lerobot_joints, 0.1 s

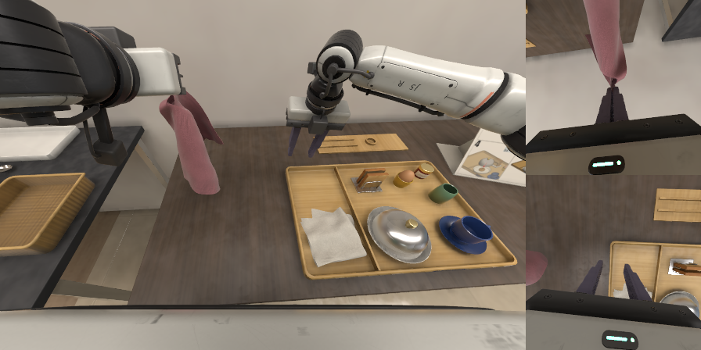R joints 90 31 -85 94 -96 88 66, 520 -112 1000, 17 5 -98, -4 -100 -6, 50. L joints 108 49 -84 138 -130 97 -91, 502 183 1200, 88 8 -47, -9 100 0, 3. Torso joints 399. Base. Head 0 52. Camera 145 0 1361, 62 0 -78, 0 -100 0
{"right_j1.pos": 90.4, "right_j2.pos": 31.1, "right_j3.pos": -84.9, "right_j4.pos": 94.4, "right_j5.pos": -96.4, "right_j6.pos": 88.1, "right_j7.pos": 65.7, "right_grip.pos": 39, "left_j1.pos": 107.9, "left_j2.pos": 49.1, "left_j3.pos": -83.9, "left_j4.pos": 137.7, "left_j5.pos": -129.8, "left_j6.pos": 96.5, "left_j7.pos": -91.2, "left_grip.pos": 2, "t1.pos": 398.8, "forward.pos": 0.0, "left.pos": 0.0, "turn_left.pos": 0.0, "pan.pos": 0.0, "tilt.pos": 51.7}

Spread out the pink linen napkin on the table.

{"right_j1.pos": 90.4, "right_j2.pos": 31.1, "right_j3.pos": -84.9, "right_j4.pos": 94.5, "right_j5.pos": -96.4, "right_j6.pos": 88.1, "right_j7.pos": 65.7, "right_grip.pos": 39, "left_j1.pos": 107.9, "left_j2.pos": 49.1, "left_j3.pos": -83.9, "left_j4.pos": 137.7, "left_j5.pos": -129.8, "left_j6.pos": 96.5, "left_j7.pos": -91.2, "left_grip.pos": 4, "t1.pos": 398.8, "forward.pos": 0.0, "left.pos": 0.0, "turn_left.pos": 0.0, "pan.pos": 0.2, "tilt.pos": 51.6}
